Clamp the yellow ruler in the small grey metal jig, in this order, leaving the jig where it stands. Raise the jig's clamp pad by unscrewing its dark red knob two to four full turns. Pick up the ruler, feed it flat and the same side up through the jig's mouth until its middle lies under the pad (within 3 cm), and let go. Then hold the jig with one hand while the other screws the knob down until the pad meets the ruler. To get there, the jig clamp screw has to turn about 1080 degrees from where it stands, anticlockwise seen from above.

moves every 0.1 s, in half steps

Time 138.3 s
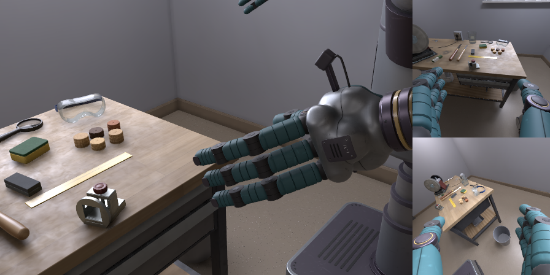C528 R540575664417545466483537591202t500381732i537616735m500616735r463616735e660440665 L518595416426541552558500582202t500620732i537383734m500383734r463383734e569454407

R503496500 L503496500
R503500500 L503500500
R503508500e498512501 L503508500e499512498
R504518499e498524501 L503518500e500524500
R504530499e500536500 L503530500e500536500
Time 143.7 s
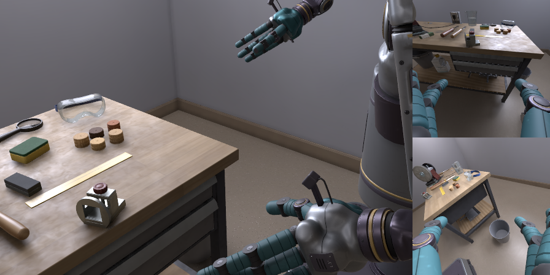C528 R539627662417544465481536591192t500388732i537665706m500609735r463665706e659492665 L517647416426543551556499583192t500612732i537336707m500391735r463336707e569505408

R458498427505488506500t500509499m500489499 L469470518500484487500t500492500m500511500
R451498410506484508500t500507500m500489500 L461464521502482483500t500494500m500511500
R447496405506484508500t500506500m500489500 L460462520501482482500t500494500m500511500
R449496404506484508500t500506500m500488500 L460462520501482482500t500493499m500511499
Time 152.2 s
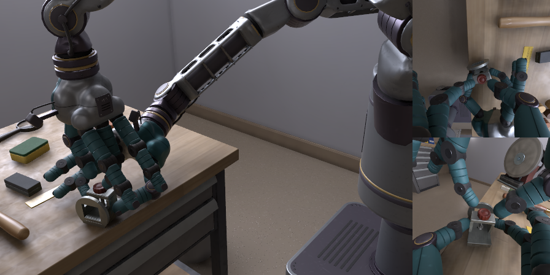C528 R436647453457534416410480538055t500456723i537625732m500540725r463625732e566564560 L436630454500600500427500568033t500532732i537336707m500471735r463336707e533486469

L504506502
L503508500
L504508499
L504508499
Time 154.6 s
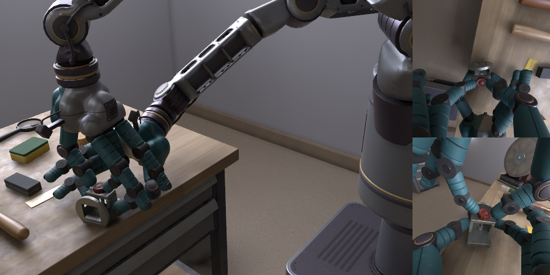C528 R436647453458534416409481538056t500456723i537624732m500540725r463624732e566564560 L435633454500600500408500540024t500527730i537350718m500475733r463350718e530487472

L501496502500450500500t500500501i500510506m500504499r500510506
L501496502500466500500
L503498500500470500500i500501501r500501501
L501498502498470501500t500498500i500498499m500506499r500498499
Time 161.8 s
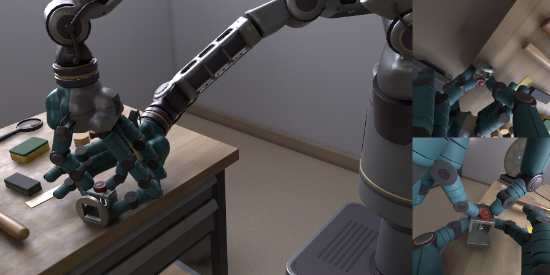C528 R435647453458534416409481538056t500456723i537624732m500540724r463624732e566564560 L435633454500600500400500501026t500527731i537362727m500473734r463368729e526488487

L502496503500462500500t500501500i500502501m500500501r500495498
Lm500499500
Lt500502500m500499500
L504496502498532501500
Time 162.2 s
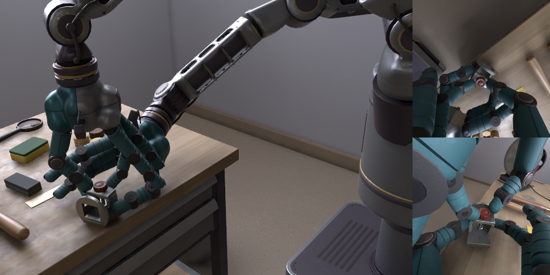C528 R436647453458534416409481538055t500456723i537624732m500540724r463624732e566564560 L435633455500600500401500484029t500528731i537368731m500471734r463363727e526489489

L503496500498576501500t500503500i500492495r500497498
L503496498500604500500i500490494r500495497
R504496499 L503496498502612499500m500500499
L503494498502610499500
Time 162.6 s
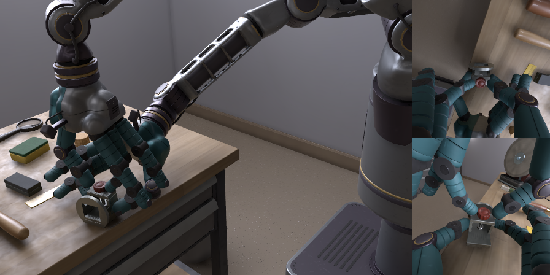C528 R436647453458534416409481538056t500456723i537624732m500540724r463624732e566564560 L435633454500600499412501548032t500531731i537361727m500470734r463359725e527488484

L503494500501610502500
L503494500503602500500
L504494499503564500500
hold
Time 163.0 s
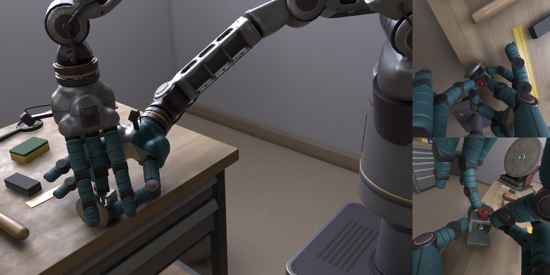C528 R436647453458534416410481538055t500456723i537624732m500540724r463624732e566564560 L435633454500600500464500593033t500531731i537359725m500470734r463358724e529487478

Li500494496m500501501r500494495
L502496503500496500500t500501500i500489492r500487490
Li500491493m500500501r500484488
L503496500i500492494r500486489
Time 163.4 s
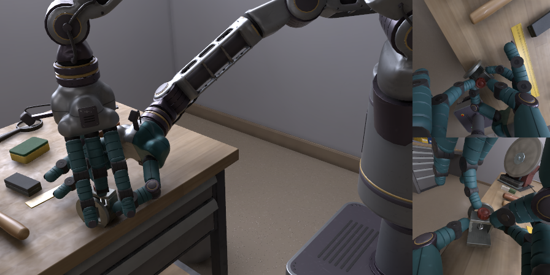C528 R436647453458534416409481538055t500456723i537624732m500540724r463624732e566564560 L435633455500600500463500593033t500531731i537352720m500470735r463347716e529487478

Lt500498501i500484486r500489491
L506496501t500499500i500484486m500503499
L507496502500502500500t500497499i500490492m500507498r500501501
Lt500498500i500491492m500502500r500498499
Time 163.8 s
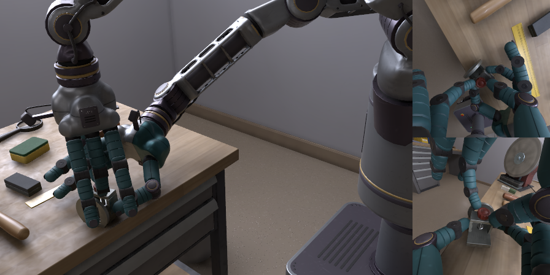C528 R436647453458534416409481538055t500456723i537624732m500540724r463624732e566564560 L435633455500600500464500593030t500530731i537344714m500472734r463337708e529487478

L501496502500492500500i500493493m500502500r500499500
L501496502500452500500t500496499i500498498m500507498r500505504e488512507
L503496500500412500500t500493498i500505504m500512496r500510508
L504496502500392500500i500508506m500513496r500513510
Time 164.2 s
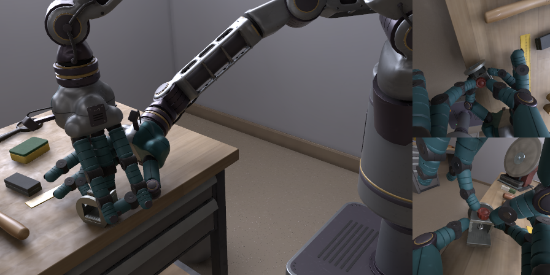C528 R436647453458534416409481538055t500456723i537624732m500540724r463624732e566564560 L435633454500600500436500577027t500528731i537345715m500473734r463346715e528487480

L502494503498390501500t500492498i500509507r500508506
L502494503498390501500i500506504m500512496r500504502
L504494502498390501500i500503502r500501500
L504494502498412501500t500496499i500501500m500507498r500498499
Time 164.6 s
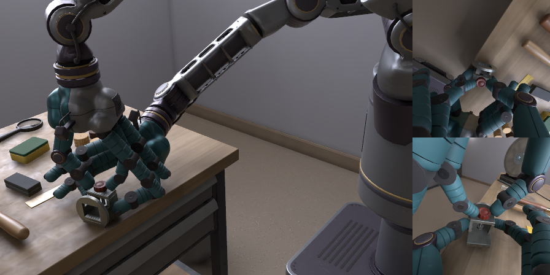C528 R436647453458534416409481538055t500456723i537624732m500540724r463624732e566564560 L435633454500600501400500505026t500527731i537356723m500473734r463362727e527488487

L502496503498454501500t500500499i500498499m500501500
L502496503t500501500i500499500m500499500
Lt500502500i500498499m500498500
L504496502499526498500
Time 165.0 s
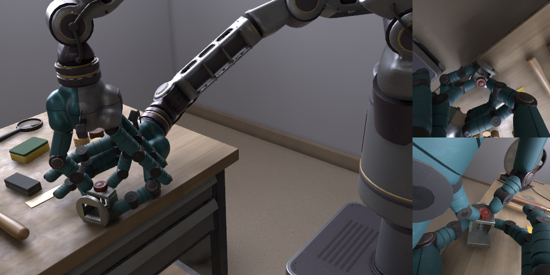C528 R436647453458534416409481538055t500456723i537624732m500540724r463624732e566564560 L435633455499600500401499484029t500529731i537355723m500472734r463359725e526488489

L503496500499566498500
L503496498500598500500e500508460
L503496498501610502500
L503494498503612500500
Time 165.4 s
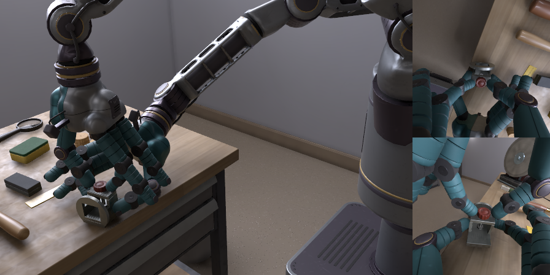C528 R436647453458534416410481538055t500456723i537624732m500540724r463624732e566564560 L435633455500600499410500544031t500530732i537354722m500471734r463358725e528487484

L503494500502610499500
L503494500502606499500t500499500i500488491r500486490
L503494500503572500500t500498500i500482485m500504499r500478483
L504494499503530500500t500495498i500488490m500509497r500485488
